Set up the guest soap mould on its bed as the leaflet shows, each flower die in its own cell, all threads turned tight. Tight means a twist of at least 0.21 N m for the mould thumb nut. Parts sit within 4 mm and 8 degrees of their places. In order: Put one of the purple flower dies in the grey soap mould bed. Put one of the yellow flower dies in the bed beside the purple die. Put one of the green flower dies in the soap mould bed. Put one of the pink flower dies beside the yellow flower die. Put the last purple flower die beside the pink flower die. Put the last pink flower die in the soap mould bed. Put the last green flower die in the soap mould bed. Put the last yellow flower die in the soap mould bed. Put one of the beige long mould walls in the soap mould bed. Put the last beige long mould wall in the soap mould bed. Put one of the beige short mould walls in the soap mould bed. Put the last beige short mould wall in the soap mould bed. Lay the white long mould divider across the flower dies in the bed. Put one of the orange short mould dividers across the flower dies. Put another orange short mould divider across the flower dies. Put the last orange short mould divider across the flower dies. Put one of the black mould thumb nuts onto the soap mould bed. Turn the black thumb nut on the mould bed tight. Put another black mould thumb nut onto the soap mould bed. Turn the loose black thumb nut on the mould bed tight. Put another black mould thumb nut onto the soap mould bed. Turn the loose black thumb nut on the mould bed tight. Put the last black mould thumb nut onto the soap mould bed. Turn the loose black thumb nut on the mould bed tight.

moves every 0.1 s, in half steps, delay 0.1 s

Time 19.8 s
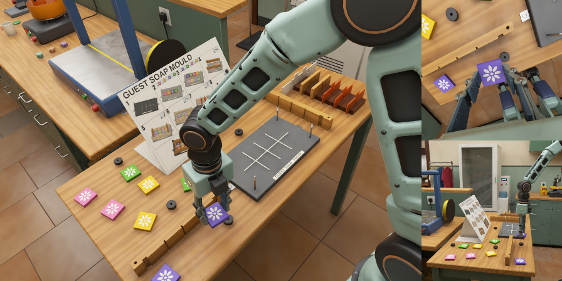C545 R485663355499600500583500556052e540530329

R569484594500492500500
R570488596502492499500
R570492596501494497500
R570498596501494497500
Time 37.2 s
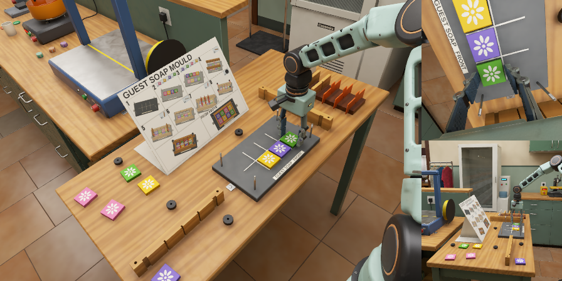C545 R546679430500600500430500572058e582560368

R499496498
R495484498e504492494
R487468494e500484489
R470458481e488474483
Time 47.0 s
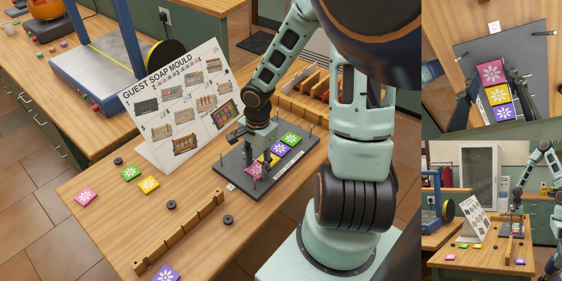C545 R515679399500600501431500572052e548534370

R500500500500500500506
hold
hold
R498490501
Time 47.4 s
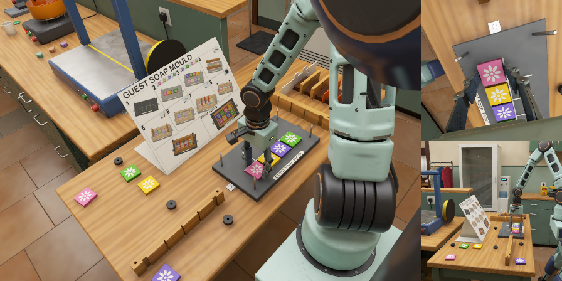C545 R515679399500600501431500572058e548534370

R498470501
R501444502
R501418502
R485418482498506501500
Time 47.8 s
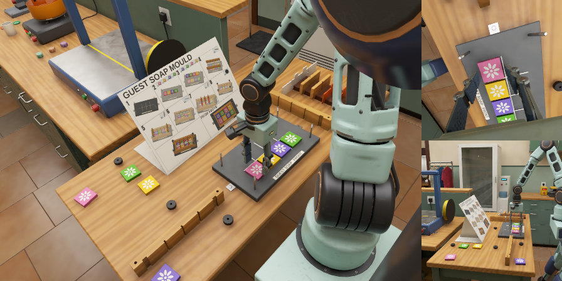C545 R515673399500600501431500572058e550531365

R458440447498514501500
R439466422500524500516
R429488408500538500500
R424500406498550501500
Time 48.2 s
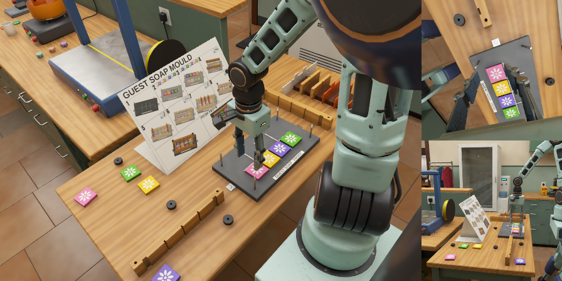C545 R507659390500600501439499579059e546524347

R425504408496552501500e471498489
R426508405496550501500e472500499
R426508405498552501500e467504503
R424508406498552501500
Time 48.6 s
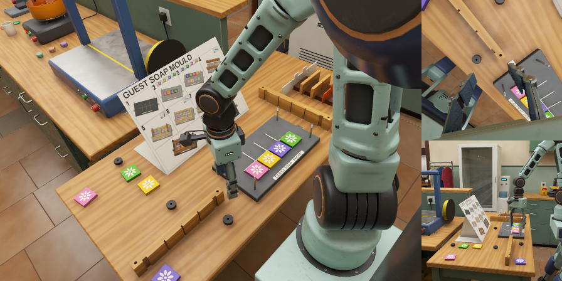C545 R492659372501600501468499595074e538522342

R424510406496552501500
R424512404497552503500
R424514404499552503500
R426518405498550501500
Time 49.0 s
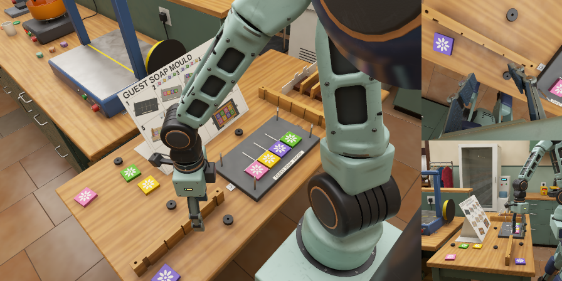C545 R475661352501600501507499600074e528524343

R429524406498550501500
R434532415498550501500e416530498
R444540426498544501500e421532492
R460542448499532503500e434530487
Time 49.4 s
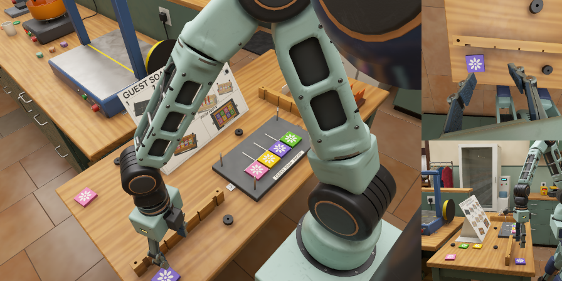C545 R458666332501600501544499590074e510530344

R477540470499520503500
R492528488
hold
R500502500500500500500
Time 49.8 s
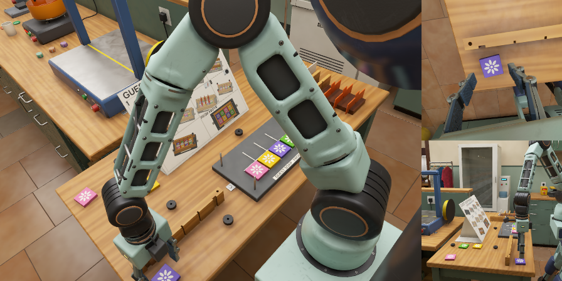C545 R451675322500600500562500578074e499535342

hold
hold
R501518502
R501536504
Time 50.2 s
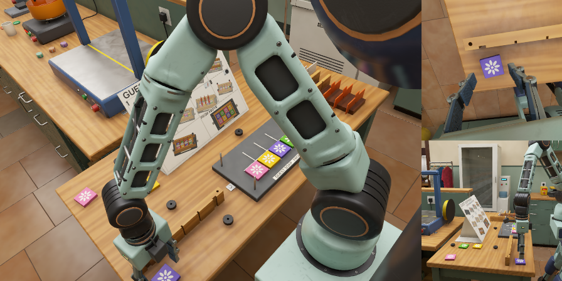C545 R450675322500600500562500578074e498535342

R501540502
R500532500
R500522500
R500512500501500502473
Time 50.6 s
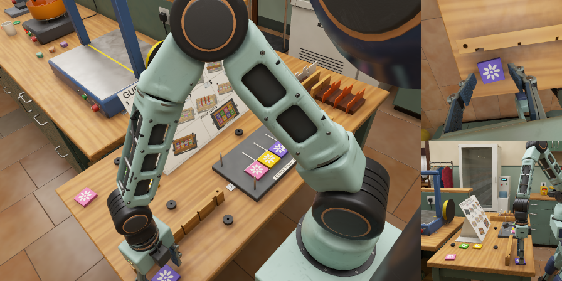C545 R451683323501600500562500578074e493539342

hold
R500502500
hold
hold
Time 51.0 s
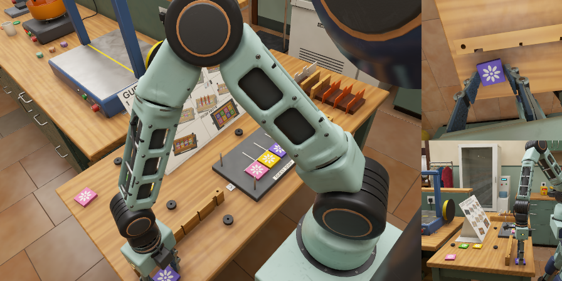C545 R451684323500600500562500578057e492540341

R500478500
R501454504
R511432519500502500500
R522424539
